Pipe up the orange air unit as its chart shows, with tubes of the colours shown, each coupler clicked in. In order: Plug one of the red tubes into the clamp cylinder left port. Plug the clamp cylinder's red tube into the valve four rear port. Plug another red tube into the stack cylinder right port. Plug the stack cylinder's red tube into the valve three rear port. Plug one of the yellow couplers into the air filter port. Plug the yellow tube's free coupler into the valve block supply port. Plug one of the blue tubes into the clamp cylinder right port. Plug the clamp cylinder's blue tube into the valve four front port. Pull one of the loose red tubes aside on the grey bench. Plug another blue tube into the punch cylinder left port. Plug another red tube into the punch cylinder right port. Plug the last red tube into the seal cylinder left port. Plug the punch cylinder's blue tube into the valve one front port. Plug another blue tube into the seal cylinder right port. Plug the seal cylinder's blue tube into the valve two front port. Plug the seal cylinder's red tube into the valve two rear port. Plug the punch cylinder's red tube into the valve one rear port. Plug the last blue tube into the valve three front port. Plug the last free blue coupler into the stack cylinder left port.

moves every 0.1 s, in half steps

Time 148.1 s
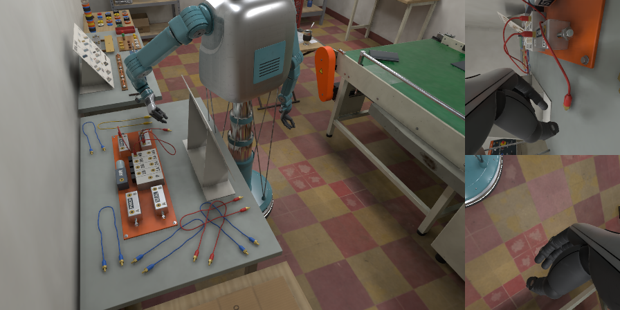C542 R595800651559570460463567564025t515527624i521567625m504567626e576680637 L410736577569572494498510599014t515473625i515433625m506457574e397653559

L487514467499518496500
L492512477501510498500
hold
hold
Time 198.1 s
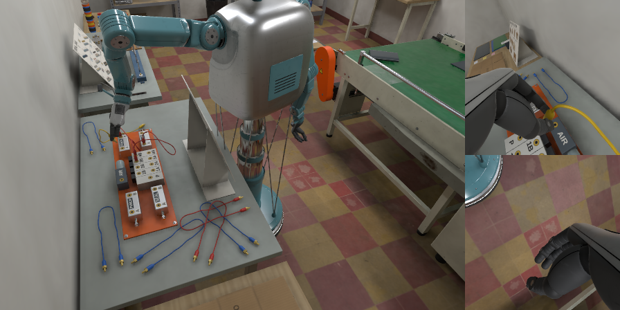C542 R608800618559570460463567564025t515527624i521567625m504567626e588681603 L378697489463592487472502596002t511466624i516443625m507455563e407592490

L513558462491474529500t503493498
L515556465492474527500t503492498
L516556467490474526500
L515554469488476526500
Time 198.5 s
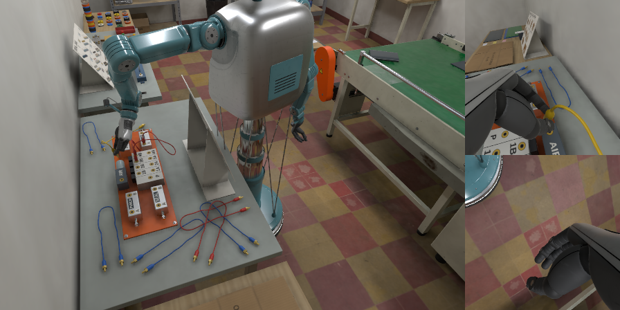C542 R608800618559570460463567564025t515527624i521567625m504567626e588681603 L381709481450582473454501589002t511466624i516443625m507455563e407609485

L513554470488476526500t503491498
L513556470489476524500t503492498
L515558469489478522500i501506498m500500501
L515554471492486514500
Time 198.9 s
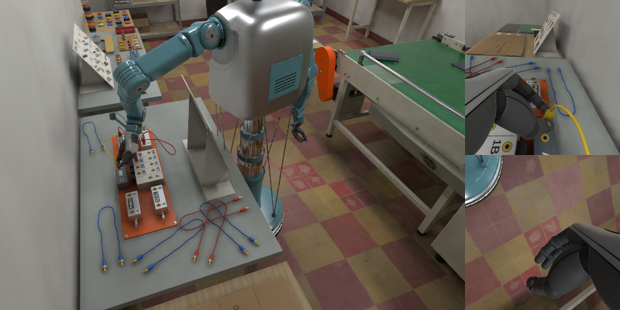C542 R608800618559570460463567564025t515527624i521567625m504567626e588681603 L384720474443571458440499580002t511466624i516443625m507455563e413628482

L511544476493492508500t503491498i501507498
L507524485t503489497i501509497m500500499
L504508495t504491498i501508498
Lt503493498i501506498
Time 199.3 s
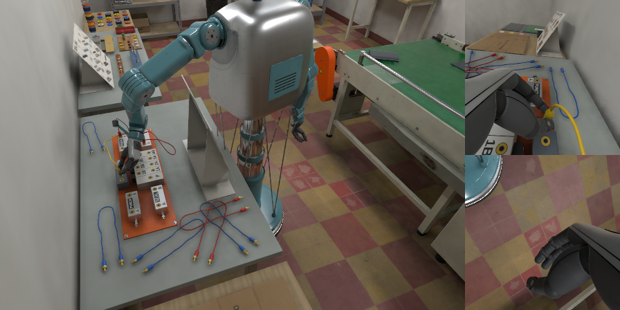C542 R608800618559570460463567564025t515527624i521567625m504567626e588681603 L385724471442568455438499579002t511466624i516442625m507455563e415635482

hold
Lm500500501
hold
L499506502505500504500t503491497i501508497
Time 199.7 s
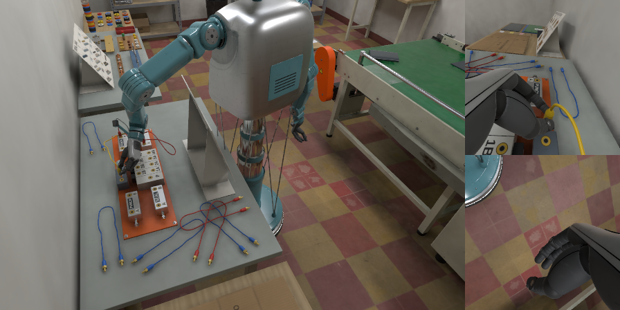C542 R608800618559570460463567564025t515527624i521567625m504567626e588681603 L385724472442568456438499579002t511466624i517442625m507455563e415635482

L496516507510500509500i501509497
L495524509513500512500m500500499
L495524509513500512500
L496518507510500509500
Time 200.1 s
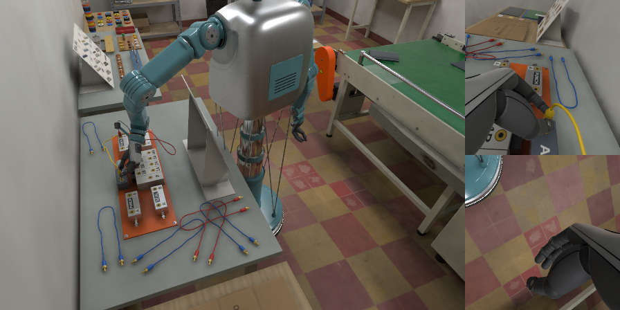C542 R607800618559570460463567564025t515527624i521567625m504567626e588681603 L383729473436567461439487578002t512466624i516443625m507455563e416636481

hold
hold
hold
hold
L500502500498500499500
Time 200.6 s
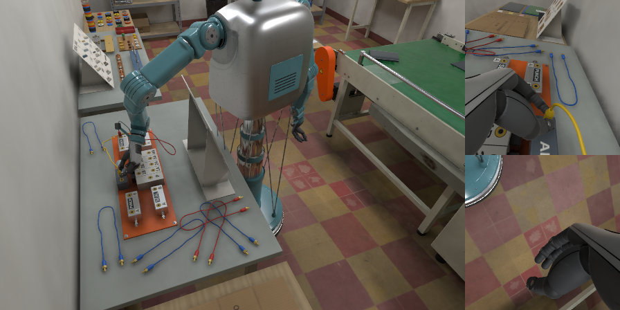C542 R608800618559570460463567564025t515527624i521567625m504567626e588681603 L383730474436567462439486578002t512466624i516443625m507455563e417637481

hold
L500504500498500499500
L501504498
L501506498
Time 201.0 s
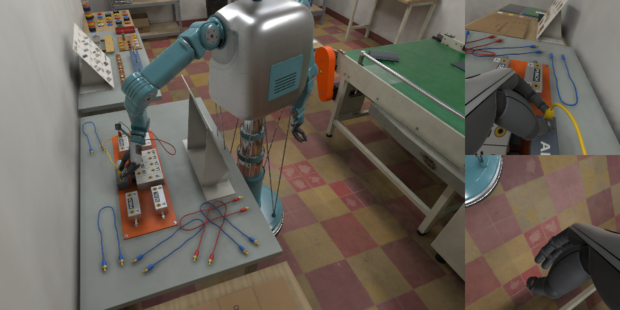C542 R608800618559570460463567564025t515527624i521567625m504567626e588681603 L383730474436566461439487578002t512466624i516443625m507455563e417638482

L500506500
L500508500
L500508500
L500508500
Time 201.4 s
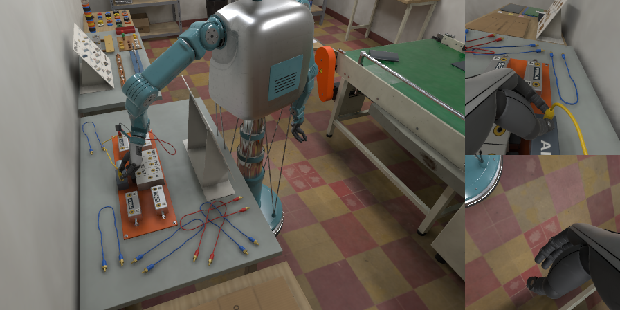C542 R608800618559570460463567564025t515527624i521567625m504567626e588681603 L383732474436566461439487578002t512466624i516443625m507455563e418640482

L499508502
L499510502t503489497i501509497
L499510502t503487497i501511496
Lt503485496i502513495
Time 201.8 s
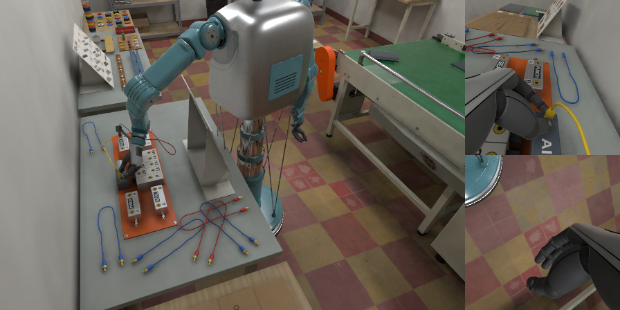C542 R608801618559570460463567564025t515527624i521567625m504567626e588681603 L383733474436566461439487578001t513466624i516443625m507455563e418641482

Lt503483494i503515494
Lt503481493i503517493
Lt503479492i503519492
hold
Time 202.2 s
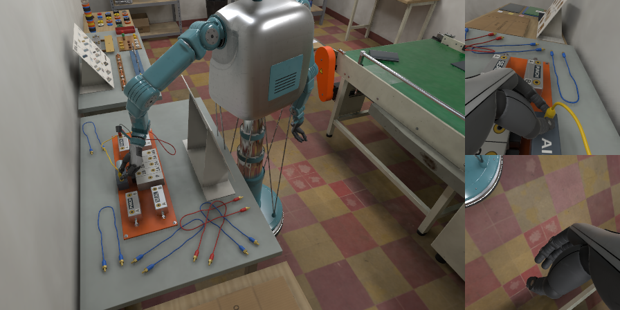C542 R608801618559570460463567564025t515527624i521567625m504567626e588681603 L383733474436566461439487578001t513465624i518443625m507455563e418641482

hold
Lt503480493
hold
hold
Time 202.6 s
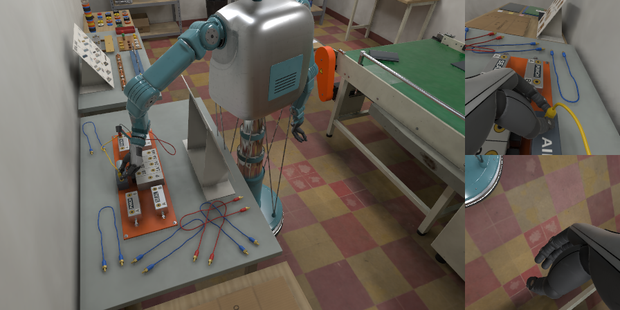C542 R608800618559570460463567564025t515527624i521567625m504567626e588681603 L383733474436566461439487578001t513465624i520443625m507455563e418641482

hold
hold
hold
hold
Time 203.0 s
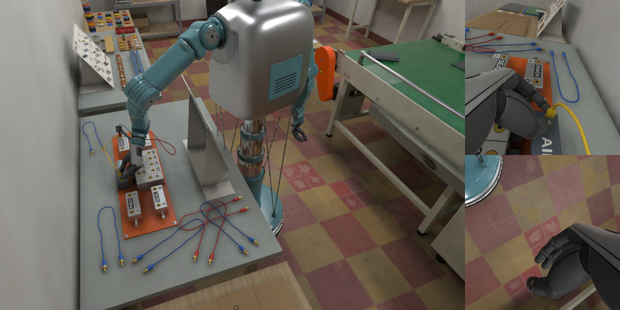C542 R608800618559570460463567564025t515527624i521567625m504567626e588681603 L383733474436566461439487578001t513465624i520443625m507455563e418641482

hold
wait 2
L501502498
L501506498t505471487i502528486
L501508496t506465483i503533481
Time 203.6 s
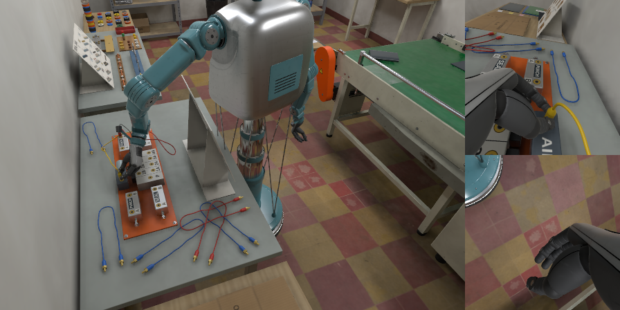C542 R608800618559570460463567564025t515527624i521567625m504567626e588681603 L383733474436566461439487578000t513465624i519443625m507455563e418641482

L502512499t507464482i505533480
L502516499
L502516499i506533481
L502516499
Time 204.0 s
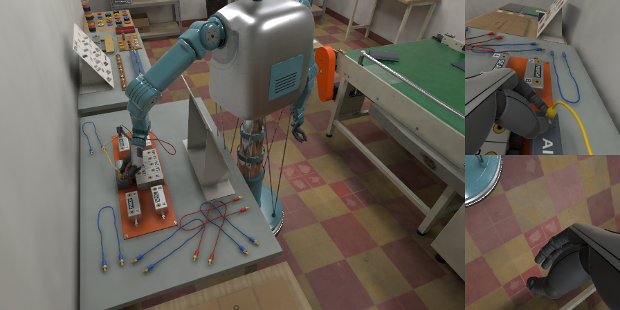C542 R608801618559570460463567564025t515527624i521567625m504567626e588681603 L384734474436566461439487578001t514465624i516444624m507455563e419642483

L500516500
hold
L498508501t505463481
hold
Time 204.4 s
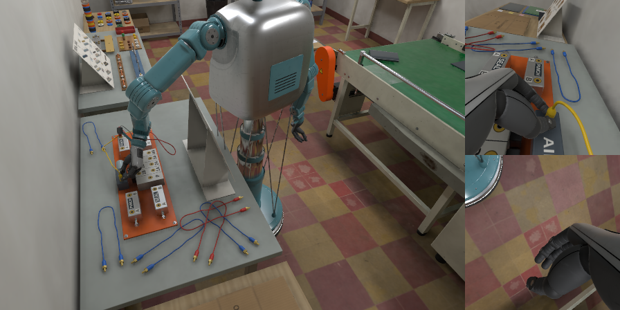C542 R608801618559570460463567564025t515527624i521567625m504567626e588681603 L384735474436566461439487578001t514465624i517444625m507455563e419643483

L499508502
hold
hold
hold
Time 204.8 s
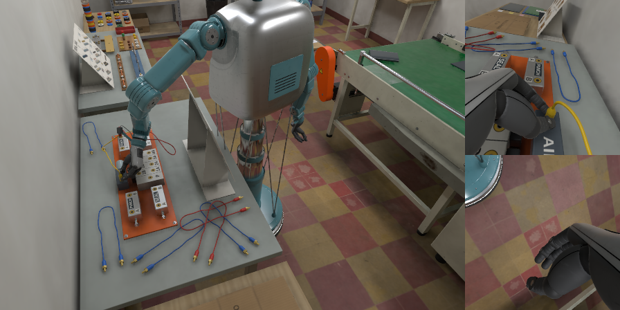C542 R608801618559570460463567564025t515527624i521567625m504567626e588681603 L384735474436566461439487578000t514465624i517444625m507455563e419643483

L500510500
L500512500
hold
L498510501
L499506502
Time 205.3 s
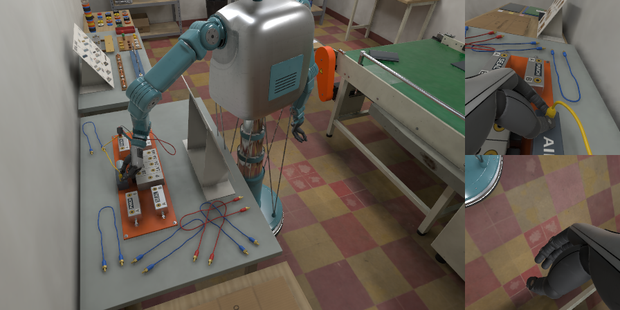C542 R608801618559570460463567564025t515527624i521567625m504567626e588681603 L384735474436566460439487578000t514465624i517444625m507455563e419643483

L500502500
L500500500t504463481
L500498500t503471487i504526487
Lt501490497i501509497
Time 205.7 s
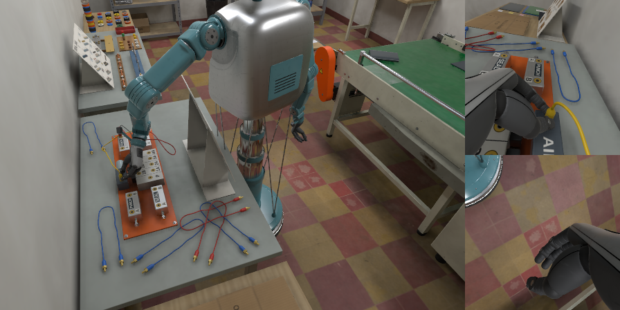C542 R607800618559570460463567564025t515527624i521567625m504567626e588681603 L384735474436566461439487578001t513465624i517443625m507455563e419643483

Lt501501500i500499500
Lt501501500
L500502500t501501500i500499500
Lt501502500i500498500
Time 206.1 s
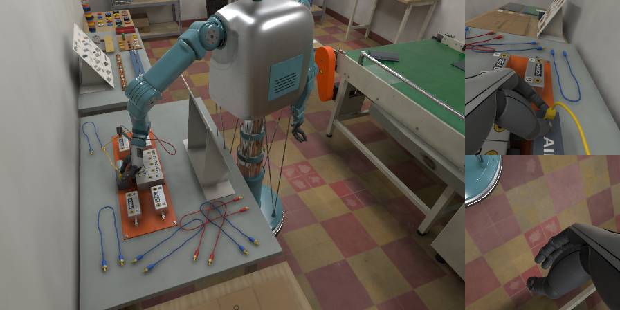C542 R608800618559570460463567564025t515527624i521567625m504567626e588681603 L384735474436566461439487578004t513468624i517441625m507455563e419642483

L502500501t501506500i499495500m500500502
L509490505t501507500i499491500
L516478509t501504500i499494500m499501507
L526464516m499501504
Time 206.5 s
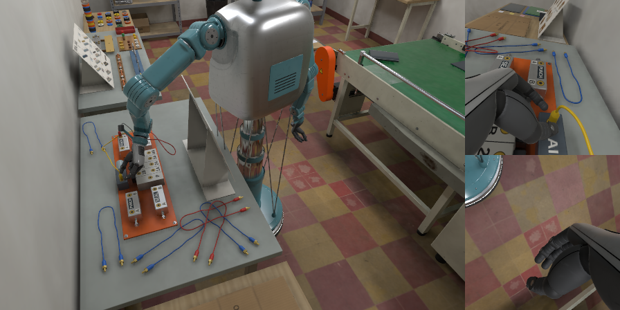C542 R608800618559570460463567564025t515527624i521567625m504567626e588681603 L386732475436566461439487578014t515474624i516433625m506456567e418641482

L534452520m500501504
L525444516m500500502
L508440507m500500502
L497426503m500500502
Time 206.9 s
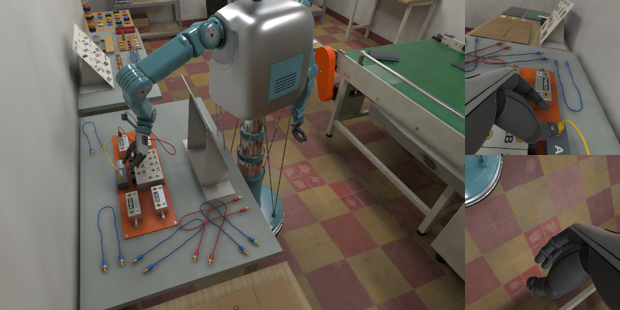C542 R608800618559570460463567564025t515527624i521567625m504567626e588681603 L390720478436566461439487578013t515474624i516433625m506457570e414630481

L494410505m500500502
L491402510m500500502
L487402515m500500502
L480404519m500500502
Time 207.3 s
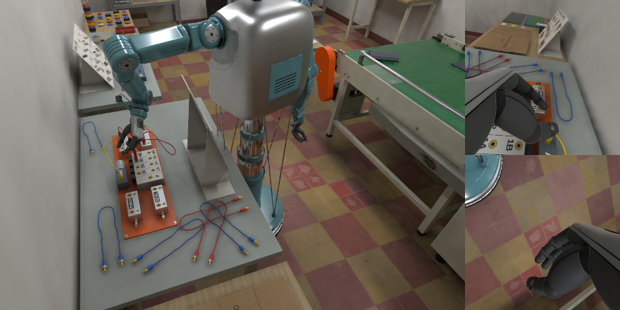C542 R608800618559570460463567564025t515527624i521567625m504567626e588681603 L388699480436566461439487578013t515474624i516433625m506457572e407609485

L474408525m500500502
L466416536m500499502
L458424544
L449440553
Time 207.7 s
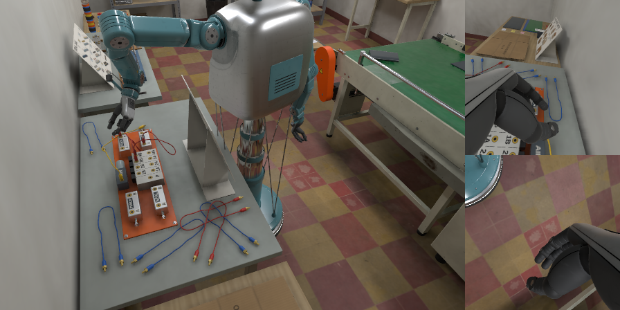C542 R608800618559570460463567564025t515527624i521567625m504567626e588681603 L381682488436566461439487578014t515474624i516433625m507456574e406592491

L442456560e494510507
Re500500500 L451476552
L464490537
L482500520
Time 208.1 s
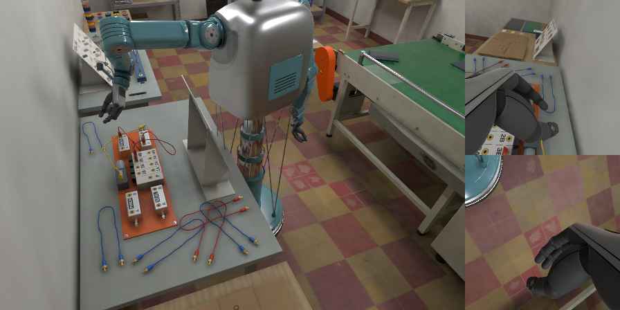C542 R607800618559570460463567564025t515527624i521567625m504567626e588681603 L372678498437567461439487578014t515474624i516433625m507456575e405596491

L494500507
hold
hold
B502498500
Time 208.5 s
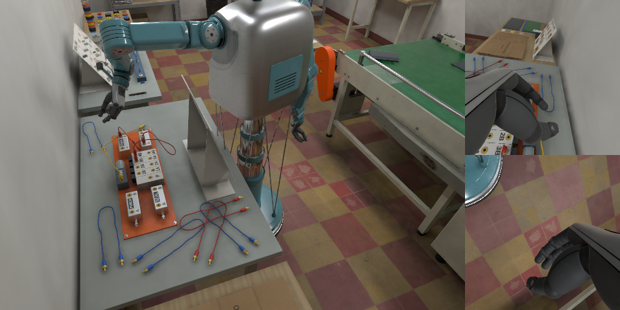C542 R608800618559570460463567564025t515527624i521567625m504567626e588681603 L371678498436566461439487578014t515474624i516433625m507456575e405597491

B510494500
B520488501
B530482501
B539477501
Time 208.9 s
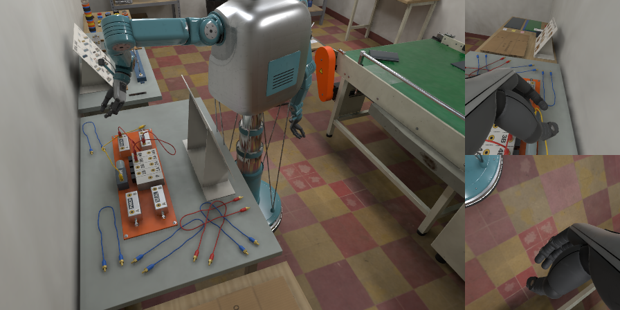C542 R606800629559570461463567564025t515527624i521567625m504567626e587681612 L370678509436566461439487578014t515474624i516433625m507456575e404597500

B546473501
B551470501
B554468501
B556468501
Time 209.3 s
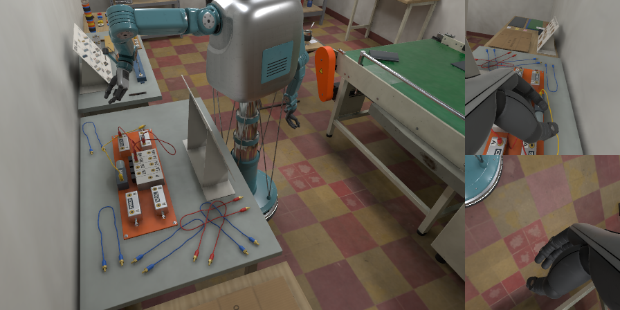C542 R602800656560570461463567564025t515527624i521567625m504567626e583681637 L367678535436566461439487578014t515474624i516433625m507456575e401597524

B555469501
B551470502
B546473502
B539477501
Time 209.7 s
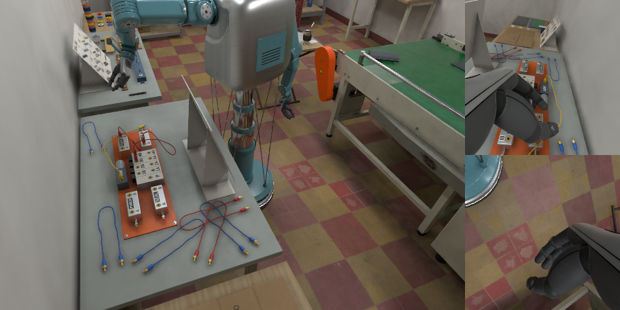C542 R598801682560570461463568564025t515527624i521567625m504567626e579681664 L363678560437566460438487577014t515474624i516433625m507456575e397597550

B531482500
B521487500
B511493500
hold
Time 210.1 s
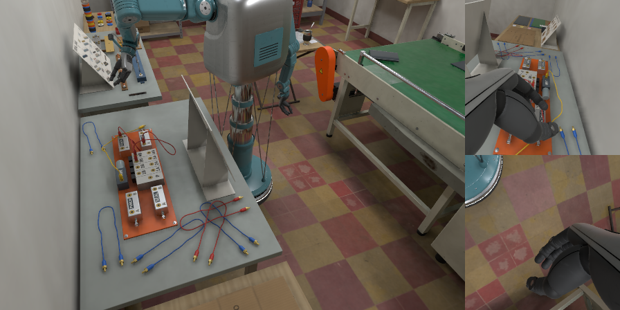C542 R597801691560570461463568564025t515527624i521567625m504567626e578681676 L362678570437566460438487577014t515474624i516433625m507456575e395597562

hold
hold
hold
hold
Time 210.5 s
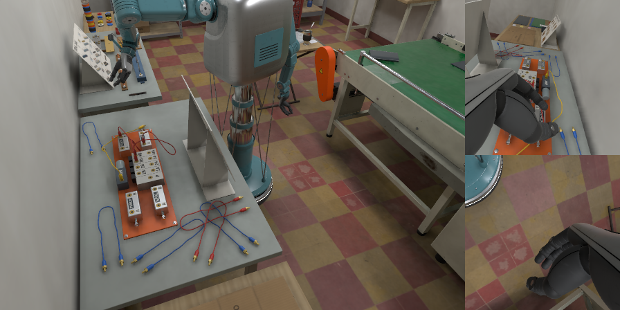C542 R597800690560570461463567564025t515527624i521567625m504567626e578681675 L362678569437566460438487577014t515474624i516433625m507456575e395597561

hold
hold
hold
R500506500e500506500 L500506500e501508498
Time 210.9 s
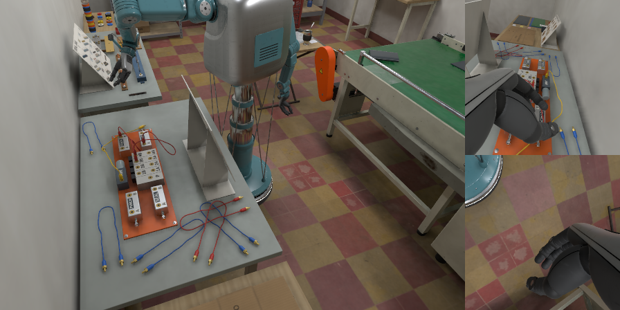C542 R597801691560570461463567564025t515527624i521567625m504567626e578681676 L362678569436566460438487577014t515474624i516433625m507456575e395597561

R500518500e500518500 L500518500e501520498
R500532500e500532500 L500532500e500532500
R500542500e494542505 L500544500e497542501
R500552500e476548522 L499554502e498554499
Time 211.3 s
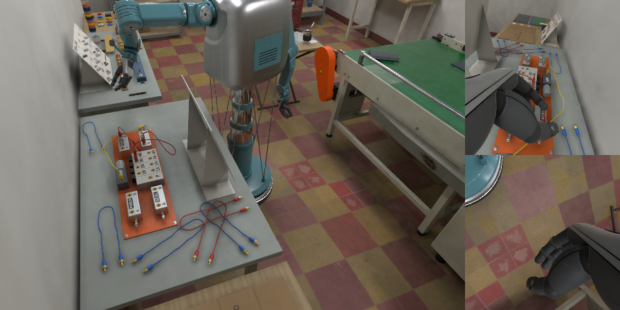C542 R597808690560570461463567564025t515527624i521567625m504567626e577687676 L362685569437566460438487577014t515474624i516433625m507456575e395604561

R500552500e473548525 L499552502e497552501
R501546498e485544514 L500546500e497542503
R501542498e494542506 L500540500e496536505
R500540500e502540501 L500538500e496532507
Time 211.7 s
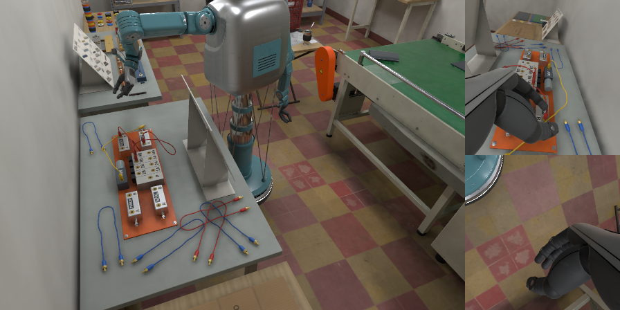C542 R597818690560570461463567564025t515527624i521567625m504567626e573696680 L362695569437566460438487577014t515474624i516433625m507456575e395614562

R500540500e500542500 L500540500e495532509
R503538499e503540497 L500540500e495530509
R498540499e497540503 L500540500e496532507
R500538500e503538499 L500536500e495530509
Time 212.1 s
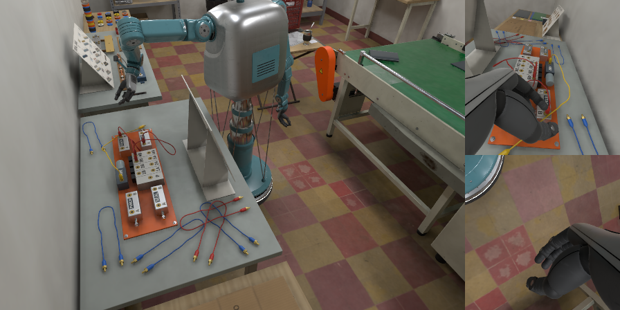C542 R597826690560570461463567564025t515527624i521567625m504567626e573704680 L362704569437566460438487577014t515474624i516433625m507456575e394620563

R499542502e496542505 L500540500e495532509
R502542501e496542505 L500542500e495534509
R500542500e497542503 L500542500e495532509
R500540500e499540502 L500540500e495530509
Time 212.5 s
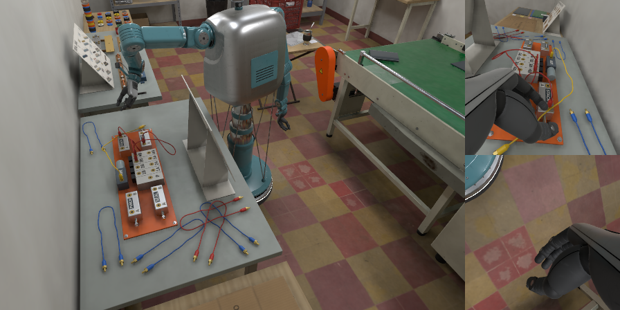C542 R597835690560570461463567564025t515527624i521567625m504567626e572713681 L362712569437566460438487578014t515474624i516433625m507456575e393627565

R497540501e503540499 L500538500e495528509
R497532503e518534483 L500530500e496520511
R500520500e524524476 L500518500e499510510
hold
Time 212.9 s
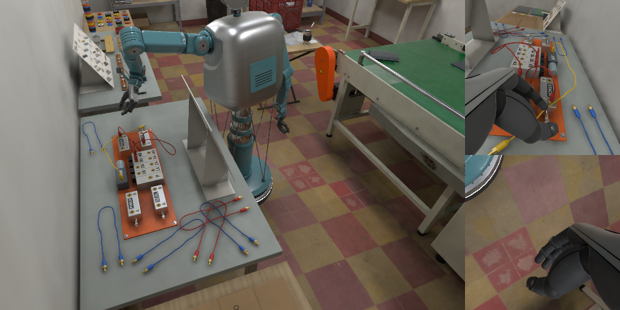C542 R597840691560570461463567564025t515527624i521567625m504567626e575720678 L362718569436566461438487577014t515474624i516433625m507456575e392631567

hold
hold
hold
hold
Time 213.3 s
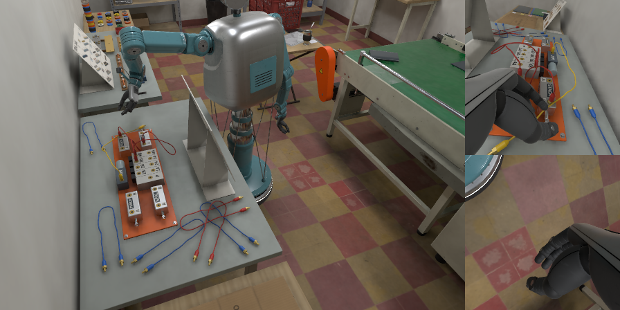C542 R597840691560570461463567564025t515527624i521567625m504567626e576720678 L362717569437566460438487577014t515474624i516433625m507456575e392631567

L504502499504498493500
L508502500509496484500
L510504501515494478500
L511506504519494472500
